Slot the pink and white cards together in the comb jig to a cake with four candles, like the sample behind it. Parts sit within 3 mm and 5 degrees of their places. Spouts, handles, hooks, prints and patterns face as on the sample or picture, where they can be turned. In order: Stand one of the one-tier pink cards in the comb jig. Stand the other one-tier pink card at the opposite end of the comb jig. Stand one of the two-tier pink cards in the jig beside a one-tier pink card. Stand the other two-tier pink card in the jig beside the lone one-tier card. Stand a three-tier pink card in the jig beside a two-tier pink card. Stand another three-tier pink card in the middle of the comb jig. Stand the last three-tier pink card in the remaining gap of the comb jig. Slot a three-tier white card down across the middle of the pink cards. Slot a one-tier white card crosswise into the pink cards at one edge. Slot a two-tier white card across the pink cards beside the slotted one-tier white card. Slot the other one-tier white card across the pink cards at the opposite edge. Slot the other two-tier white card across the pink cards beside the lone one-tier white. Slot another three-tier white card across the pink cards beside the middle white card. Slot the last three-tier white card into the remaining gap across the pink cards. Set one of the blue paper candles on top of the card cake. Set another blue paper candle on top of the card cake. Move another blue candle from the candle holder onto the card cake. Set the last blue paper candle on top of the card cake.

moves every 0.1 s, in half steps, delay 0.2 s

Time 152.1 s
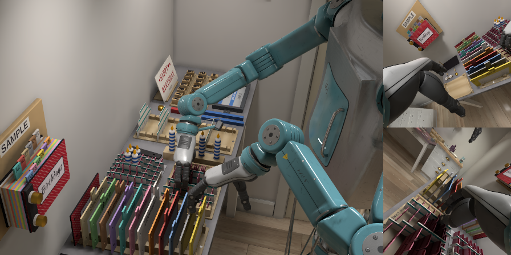C534 R505727519496599485475484404013t515533624i524561625m506560625e565667592 L525680448500600500600500501096t515512623i521394624m504394625e583646384

R503512500
hold
R500504500
Rt500499500
hold
R500502500t499499500
R500494500
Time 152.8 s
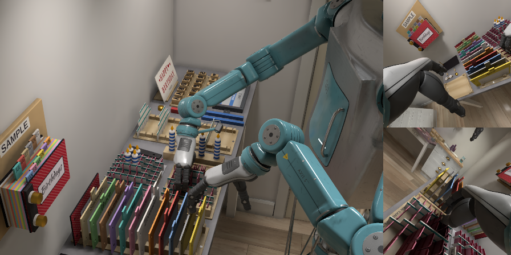C534 R505728519496599485475484404013t516533624i524561625m506560625e565667591 L525680448500600500600500501096t515512623i521394624m504394625e583646384

R500482500t499501500i500499500m500498500
R500464500499502502500t500502500i500500501m500499500
R502448504500506500500t501506499i500498500m500497499
R504432515500518500500t500500501i500499500m501500500
R508426530500528500500t500502499i500498499m500498499
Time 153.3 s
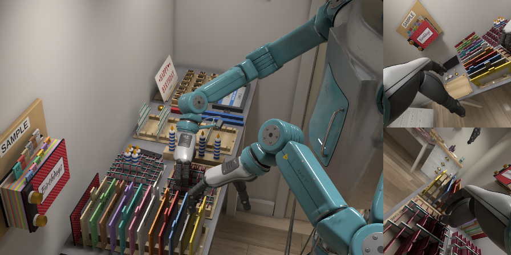C534 R505725519496599485475484405011t515534624i524561625m506559625e565666593 L525680448500600500600500501096t515512623i521394624m504394625e583646384

R517440556500534500500t500499500i500499500m500500501
R522460579498536499500t500503499i500499500m500499500
R525482592500538497500t500506498i499497499m500498499
R525494596500538497500t501508498i499496499m500496498
R526500597500538500500
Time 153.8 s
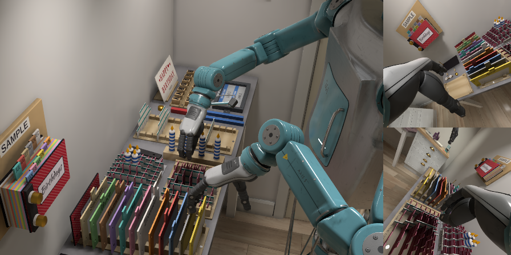C534 R509709533492599486449484415006t515537623i524558625m506558625e572662609 L525680448500600500600500501096t515512623i521394624m504394625e583646384

R526502597500538500500
R526502597501538498500t499492503i501503501m500504502
R525502599501536498500m500504502
R525502599501536498500
R526500597500538500500t500498500
